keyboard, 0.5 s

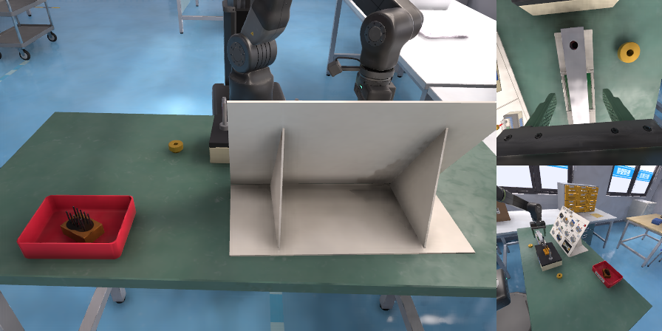R 270 424 737, 0 100 0, 2 0 100, 74. Base. Camera 485, 1 58 81, 100 -1 0

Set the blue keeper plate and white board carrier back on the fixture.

> d1 f41
